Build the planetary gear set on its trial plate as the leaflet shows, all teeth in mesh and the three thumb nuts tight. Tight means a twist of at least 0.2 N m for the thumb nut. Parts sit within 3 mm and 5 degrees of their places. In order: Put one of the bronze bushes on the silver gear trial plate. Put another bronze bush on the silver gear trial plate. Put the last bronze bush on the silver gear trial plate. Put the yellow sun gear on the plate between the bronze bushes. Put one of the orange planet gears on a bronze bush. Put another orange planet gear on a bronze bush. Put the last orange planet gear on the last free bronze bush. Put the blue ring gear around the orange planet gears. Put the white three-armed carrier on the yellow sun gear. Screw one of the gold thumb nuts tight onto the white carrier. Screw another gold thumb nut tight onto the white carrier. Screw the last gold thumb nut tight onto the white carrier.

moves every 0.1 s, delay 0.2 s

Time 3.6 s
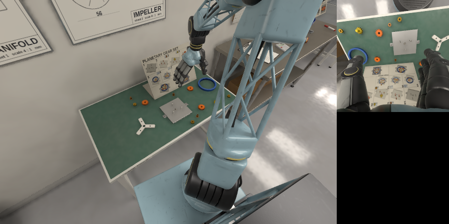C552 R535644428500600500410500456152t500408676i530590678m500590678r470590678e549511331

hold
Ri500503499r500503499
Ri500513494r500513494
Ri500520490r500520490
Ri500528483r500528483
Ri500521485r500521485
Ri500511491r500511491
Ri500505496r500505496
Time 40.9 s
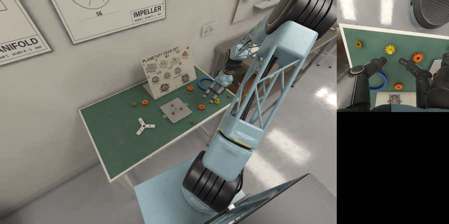C552 R591692439496600497421495438031t500472676i530624657m500526678r470625657e586541359

hold
R499501500500499500500
hold
R500500500
R500502500
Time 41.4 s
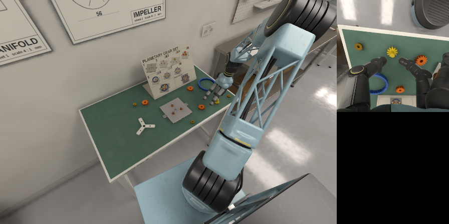C552 R592695439496600497422495438031t500472676i530624657m500526678r470625657e587544360

R500505499
R500510499
R499514499501500500500
R499516499
R499515499
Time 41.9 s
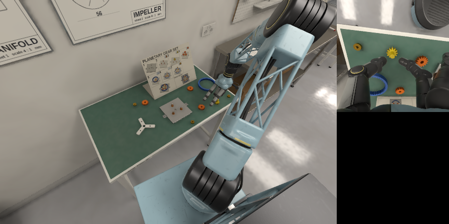C552 R592698439496600497422495438031t500472676i530624657m500526678r470625657e587545361

R500512499
R500509500
R500505500
hold
hold
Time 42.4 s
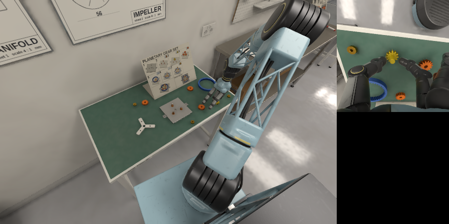C552 R592705439496600498422495438031t500472676i530624657m500526678r470625657e588548364

R500500500
hold
Rt500503500m500496500
Rt500505500m500494500
Rm500494500
Rt500505500m500494500
Rt500505500m500494500
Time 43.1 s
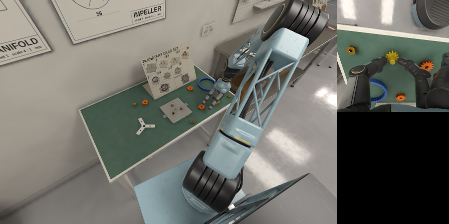C552 R592705439496600498422495438024t500475676i530624657m500522678r470625657e588549364

Rt500505500m500494499
Rt500505500m500494499
Rt500505500m500494500
Rt500510496i500497502m500484493r500497503
Rt500520490i500493506m500468482r500494505
Rt500529484i500492506m500456471r500493506
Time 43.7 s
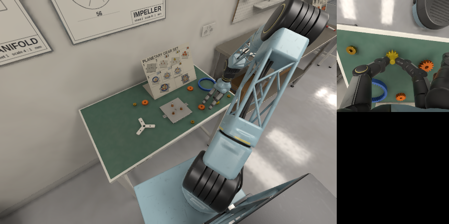C552 R592705439496600498422495438011t500480676i530624657m500515679r470625657e588549364

Ri500492506m500458473r500492506
R500498500t500529485i500492506m500457472r500492506
R500495500t500528486i500492505r500492506
R499489499i500492505r500492505
R497484499i500492505r500492505
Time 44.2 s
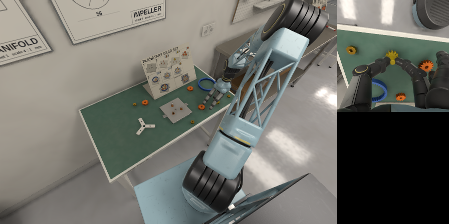C552 R592705439496600498422495438007t500483675i530613666m500513678r470614665e588549364

R492479498i500492504r500492505
R485477497i500492504r500492505
R475477494499501500500i500493504r500492504
R467478492
R459481491i500496503r500495502
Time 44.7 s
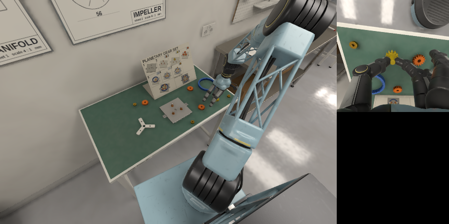C552 R587695438496600498422496438007t500483675i530600673m500513678r470602673e585543360

R453484489499501501500
R449487488
R447490488499501501500
R446493487
R445495487499502501500
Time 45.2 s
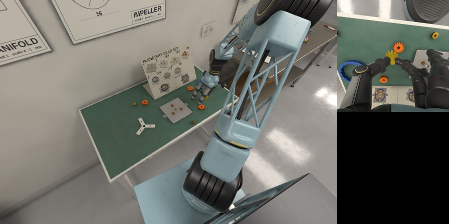C552 R564687432496600497421495439007t500483675i530596676m500513678r470596676e573533356

R446497487
R446499487499501501500
R448502488
R452503490499501501500
R458505490
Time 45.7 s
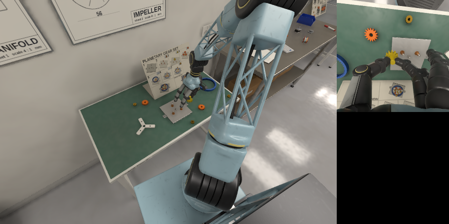C552 R535685425495600496419493441007t500483675i530596676m500513678r470596676e559527356

R465507491
R473511494
R483515496500501501500
R492515498
R498512499
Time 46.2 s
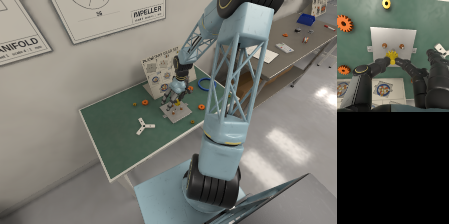C552 R516689421494600495419493442007t500483675i530596676m500513678r470596676e549528359

R500507500
R500503500
hold
hold
R500504499
R500508499
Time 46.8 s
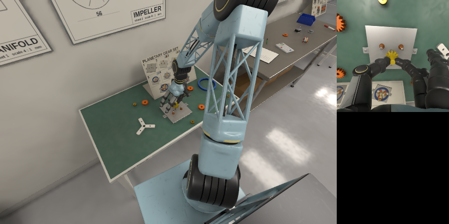C552 R515694421493600495418492443007t500483675i530596676m500513678r470596676e547531362

R500510499501500500500
R500508500
R500506499
R501505500
R501505500
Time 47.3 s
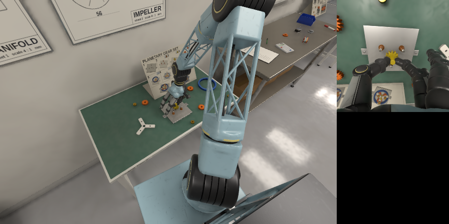C552 R515697421493600496418492443007t500483675i530596676m500513678r470596676e547532364

R500504500
R500503500
R500503500
R500504500
R500506500
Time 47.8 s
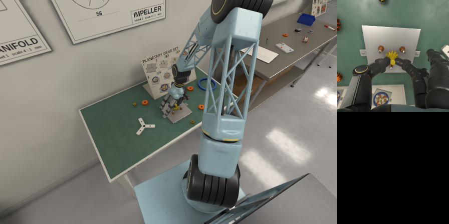C552 R515700421493600496418492443007t500483675i530596676m500513678r470596676e547534366

R500505500
R500504500
hold
hold
Rt500521490i500499500m500465481r500499501
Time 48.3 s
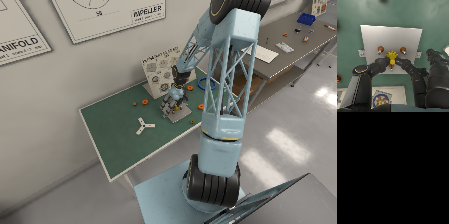C552 R515702421493600496418492443007t500483675i530596676m500513678r470596676e547535367

Rt500507497m500487495r500499500
Rt500499500i500501500m500499500r500500499
Ri500501500m500501500r500501500
Rr500501500
Rt500499500m500500499
Rt500497500m500502499
Rt500493500i500509495m500507499r500509495
Rt500492500i500516491m500508500r500517491
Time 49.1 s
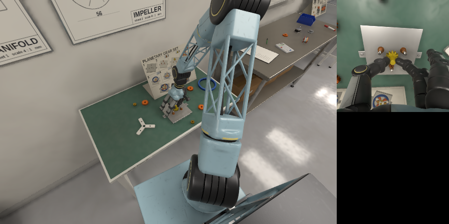C552 R515702421493600496418492443012t500481675i530596676m500516678r470596676e547535367

Rt500496501i500520487m500505501r500517490
Rt500499501i500516489r500516489
R500500500t500502500i500513490r500513490
Rt500502500i500509493m500499500r500510492
hold
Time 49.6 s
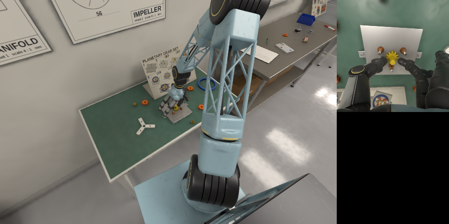C552 R515702421493600496418492443026t500474676i530615665m500523678r470614665e547535367

hold
R500495500t500496500i500501499m500504500r500501499
R500490500t500493500m500507500r500501499
R502484503t500490500m500510500
R505482507t500488500m500511500
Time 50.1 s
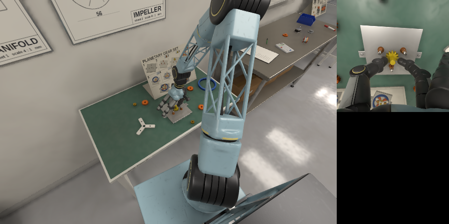C552 R515702420493600496418493443025t500475676i530624657m500523678r470624658e547535367

R510483517500501500500t500489500m500511500e504496494
R515487526500501499500t500492500
R520491536501502499500
R524494541501502498500
R526496544501502498500
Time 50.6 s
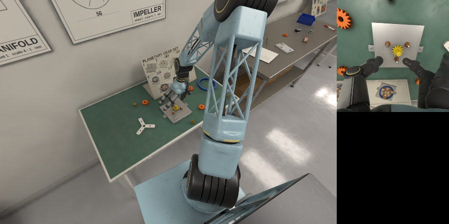C552 R519693427494600497418493443054t500461676i530625657m500538678r470625657e549532364

R525498544501502498500
R526500545501502498500
R527502545501502498500
R525504544502502498500
R524506541502502498500
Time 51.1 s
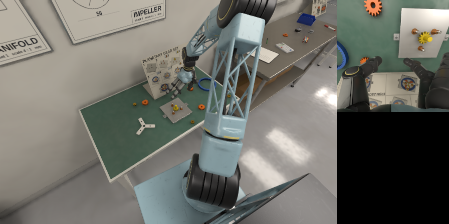C552 R532691450497600498416496446057t500459676i530625657m500540678r470625657e554541371

R521508535
R517510529501501498500
R512513521
R506514513501501499500
R504513506
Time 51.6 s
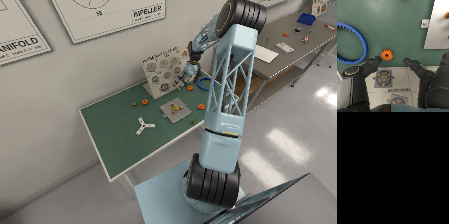C552 R544695470499600499414499449058t500459676i530625657m500540678r470625657e557553381

R502510502
R500505500
hold
hold
R500504500
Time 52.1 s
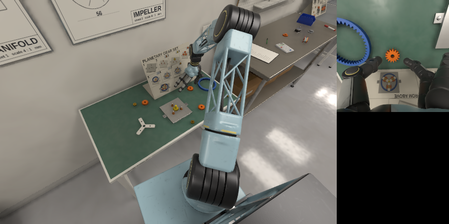C552 R546701474500600499414500449058t500459676i530625657m500540678r470625657e558559385

R500509500501500500500
R499513500
R499515500
R499516500
R500515500
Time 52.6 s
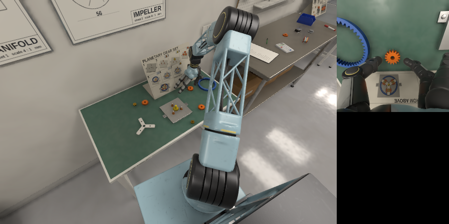C552 R546705474500600500414500449058t500459676i530625657m500540678r470625657e557560386

R500511500
R500507500
hold
hold
R500502499
